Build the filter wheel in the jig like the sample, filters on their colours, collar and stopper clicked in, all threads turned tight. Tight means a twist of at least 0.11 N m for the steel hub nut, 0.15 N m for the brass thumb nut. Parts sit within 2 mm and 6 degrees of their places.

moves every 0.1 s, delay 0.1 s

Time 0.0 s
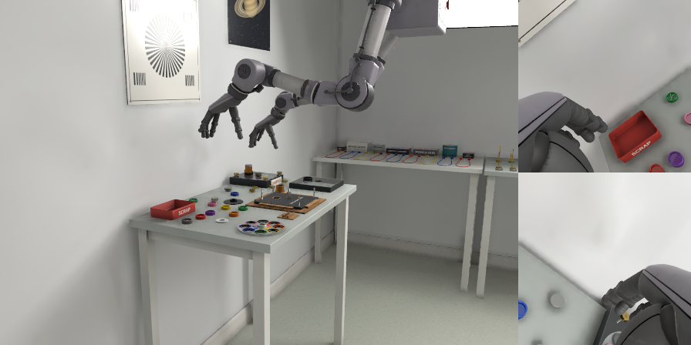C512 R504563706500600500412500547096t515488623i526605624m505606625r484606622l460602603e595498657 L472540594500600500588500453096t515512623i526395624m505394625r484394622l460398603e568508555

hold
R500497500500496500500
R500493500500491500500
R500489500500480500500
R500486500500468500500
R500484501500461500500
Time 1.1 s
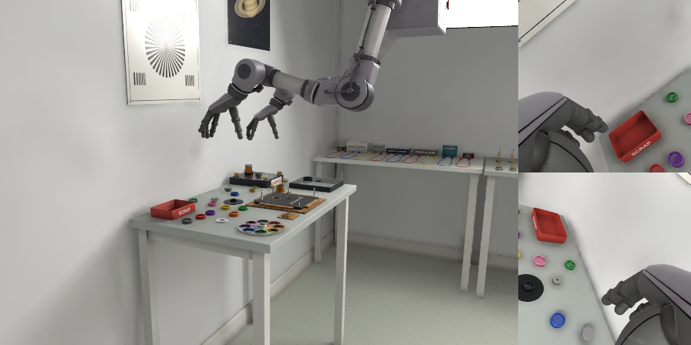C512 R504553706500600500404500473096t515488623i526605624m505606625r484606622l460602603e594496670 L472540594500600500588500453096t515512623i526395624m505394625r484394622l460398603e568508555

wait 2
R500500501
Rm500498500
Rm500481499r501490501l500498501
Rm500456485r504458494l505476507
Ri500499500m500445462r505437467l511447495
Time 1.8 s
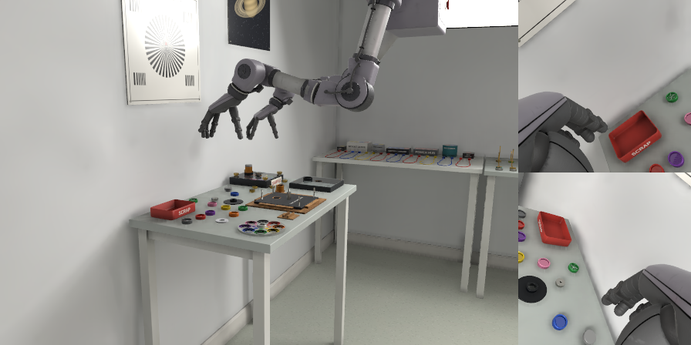C512 R504553706500600500404500471096t515488623i526605624m505600625r484604622l460601604e593495672 L472540594500600500588500453096t515512623i526395624m505394625r484394622l460398603e568508555

Rm500460457r503450447l512441467
Rm500484470r501480458l507463454
Rm500496488r500498478l501491467
Rm500499494r500500492l499502485
Rm500500495r500500496l500501494
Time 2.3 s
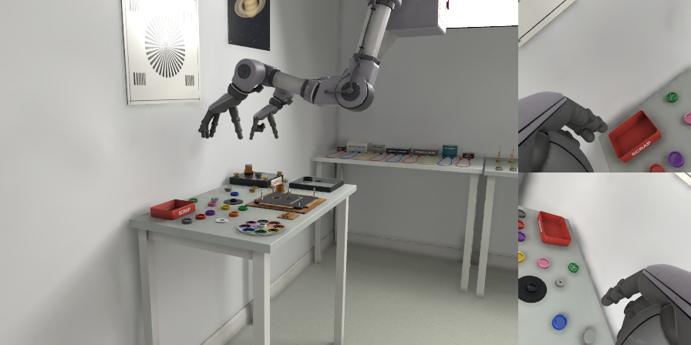C512 R504553706500600500404500471071t515488623i526604624m505544579r489540570l473536566e593495672 L472540594500600500588500453096t515512623i526395624m505394625r484394622l460398603e568508555

B500502500
B501507499
B503515498
B505522498
B506529498
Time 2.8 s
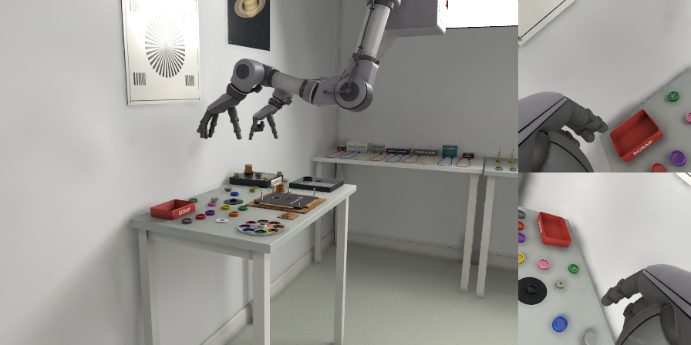C512 R503553704500600500404500471071t515488623i526604624m505544574r489540566l473537560e592495670 L471540592500600500588500453096t515512623i526395624m505394625r484394622l460398603e566508553

B508536497
B509543496
B510549495
B511554494
B512558494
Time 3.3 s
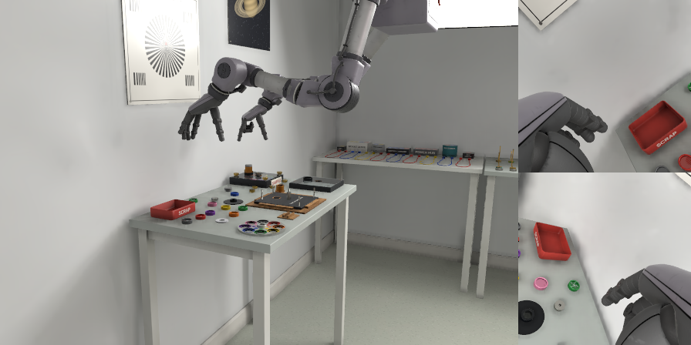C512 R491553690500600500404500472071t515488623i526604624m505544574r489540566l473537560e579495654 L457540578500600500588500452096t515512623i526395624m505394625r484394622l460398603e552508538

B513562494
B514566494
B515568493
B515569493
B515572493
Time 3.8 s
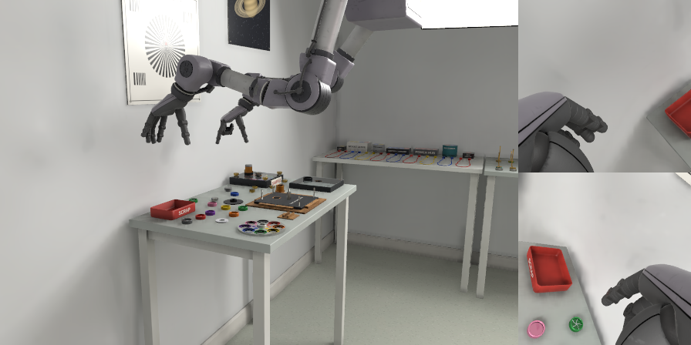C512 R471553666500600500403500475071t515488623i526604624m505544574r489540566l473537560e558495629 L434540556500600500586500450096t515512623i526395624m505394625r484394622l460398603e528508514

B515573493
B515572493
B515570493
B514568493
B514565494
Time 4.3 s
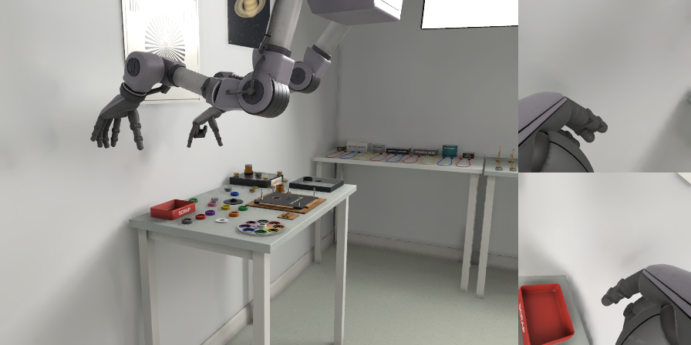C512 R447553641500600500403500477071t515488623i526604624m505544574r489540566l473537560e534495601 L408540531500600500585500447096t515512623i526395624m505394625r484394622l460398603e501508486

B513561494
B512557494
B511553495
B510549495
B509542496
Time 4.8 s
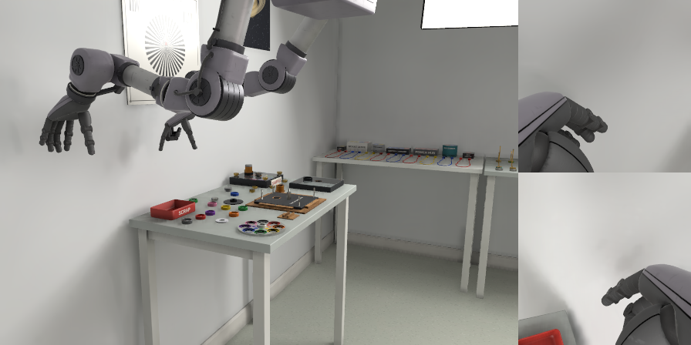C512 R425553617500600500402500479071t515488623i526604624m505544574r489540566l473537560e509495574 L383540509500600500584500445096t515512623i526395624m505394625r484394622l460398603e473508460

B508536496
R501500501 B506530497
B504522498
B503515499
B502508499
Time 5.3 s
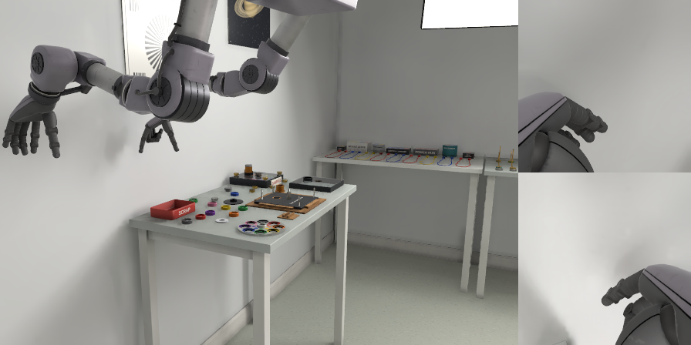C512 R415553607500600500402500481071t515488623i526604624m505544574r489540566l473537560e500495565 L372540499500600500583500444096t515512623i526395624m505394625r484394622l460398603e463508451

hold
hold
hold
hold
hold
hold
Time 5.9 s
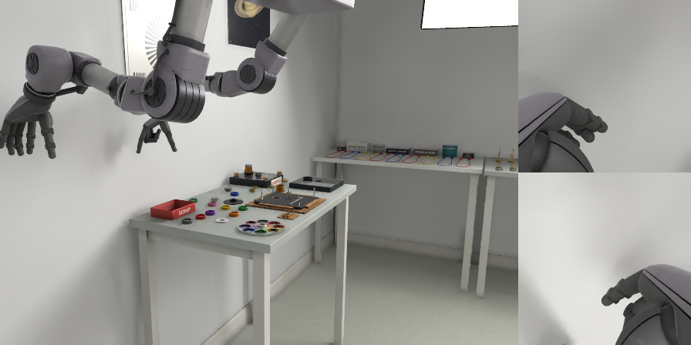C512 R414553606500600500402500481071t515488623i526604624m505544574r489540566l473537560e499495563 L371540498500600500583500444096t515512623i526395624m505394625r484394622l460398603e462508450

R500502500 L500502500
R500508500e500508500 L500508500e500508500
R500516500e500517500 L500516500e500517500
R501523500e500522500 L501523500e500522500
R500527500e500521501 L500526500e501522500
R500526500e500521501 L500526500e501521500
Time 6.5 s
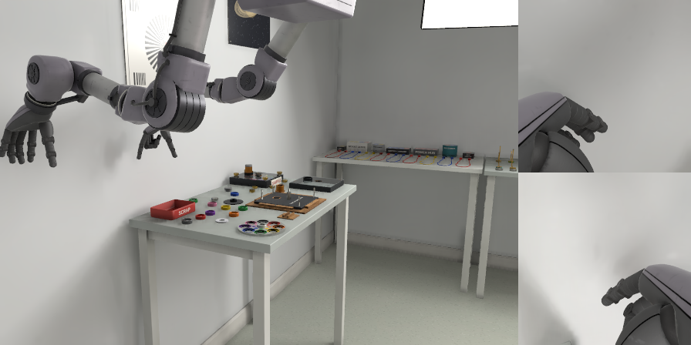C512 R414559606500600500402500481071t515488623i526604624m505544574r489540566l473537560e499501564 L371546498500600500583500444096t515512623i526395624m505394625r484394622l460398603e462513450

R500522500e500521500 L500522500e500521500
R500521500e500522500 L500521500e500522500
R500521500e500522500 L500521500e500522500
R500520500e500522500 L500520500e500521500
R500520500e500521500 L500520500e500521500
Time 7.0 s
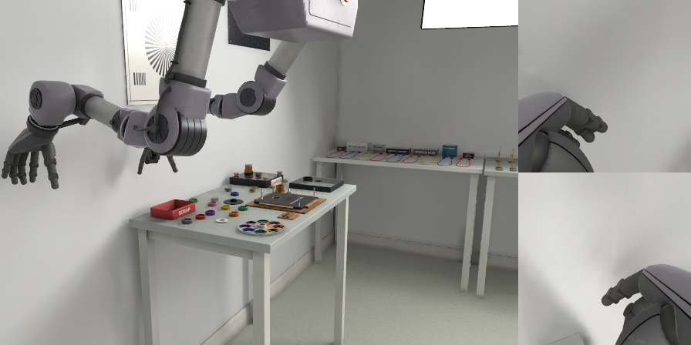C512 R414572606500600500402500481071t515488623i526604624m505544574r489540566l473537560e499512564 L371559498500600500583500444096t515512623i526395624m505394625r484394622l460398603e462525450

R500519500e500522499 L500518500e499521500
R500513500e500520499 L500513500e498519500
R500506500e500512499 Le498511500
L499501500
hold
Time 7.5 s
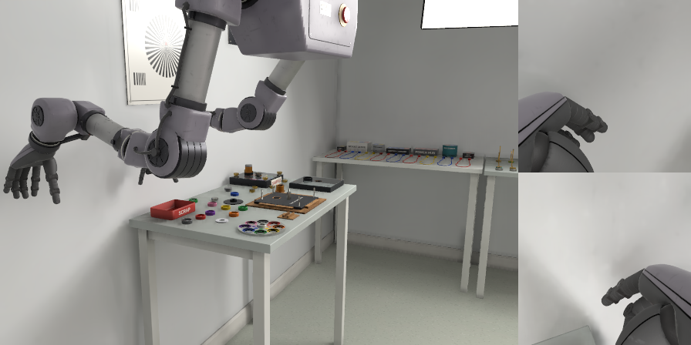C512 R414580606500600500402500481071t515488623i526604624m505544574r489540566l473537560e499522563 L371567498500600500583500444096t515512623i526395624m505394625r484394622l460398603e462535450

hold
hold
R504496500500501500500t500502500i499494501
R510494499500502500500t500505501i499491501
R526501496500504500500t500508501i499489501
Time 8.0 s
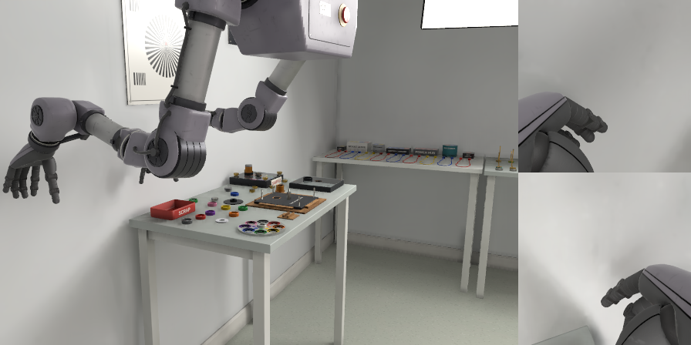C512 R415578606500600500402500482068t515489623i525601625m505544574r489540566l473537560e499522563 L370567498500600500583500444096t515512623i526395624m505394625r484394622l460398603e461534450

R541511494500507500500t500509501i499490499
R552519493500509500500t500510501i499490494
R554523493500509500500t500510496i499490489
R554525493499509500500t500511491i500492489
R556527493499509499500t500510487
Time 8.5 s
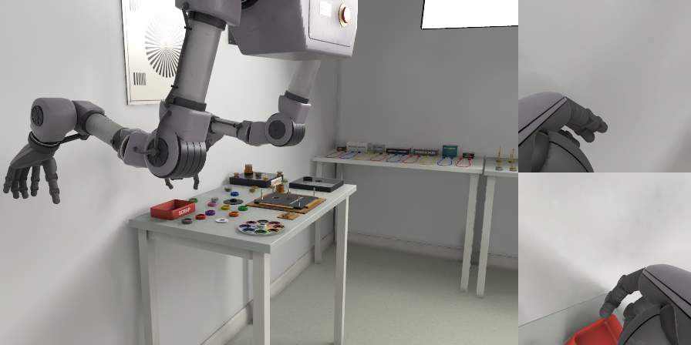C512 R438586603499600500400499495043t515505623i524582617m505544574r489540566l473537560e519533554 L370567498500600500583500444096t515512623i526395624m505394625r484394622l460398603e461534450

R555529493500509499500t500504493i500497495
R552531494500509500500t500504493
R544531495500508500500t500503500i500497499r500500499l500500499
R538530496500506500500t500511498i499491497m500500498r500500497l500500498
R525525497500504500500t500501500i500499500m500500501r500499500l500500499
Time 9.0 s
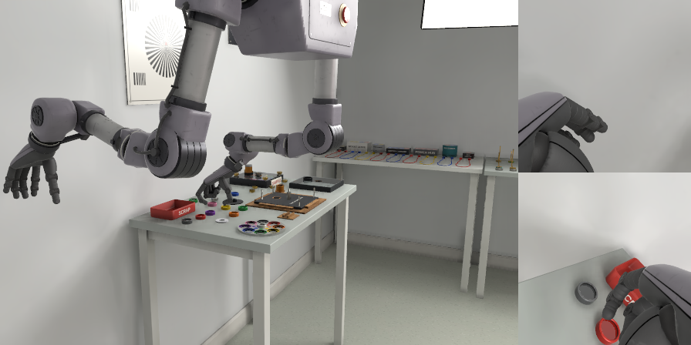C512 R466603599500600500401500512027t515517612i523574610m505544573r489540565l473537559e548537545 L370567498500600500583500444096t515512623i526395624m505394625r484394622l460398603e461534450

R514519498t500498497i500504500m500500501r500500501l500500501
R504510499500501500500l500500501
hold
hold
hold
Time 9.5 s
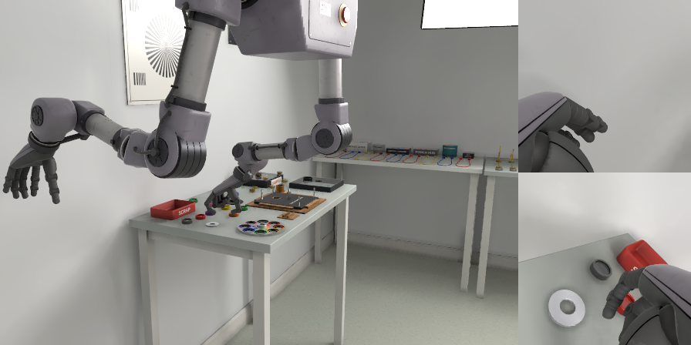C512 R470608599500600499401500514031t515515609i524578610m505544574r489540566l473537559e551536545 L370567498500600500583500444096t515512623i526395624m505394625r484394622l460398603e462534450

R498496498
R496493493
R492496483
R489501475501500500500
R489504477
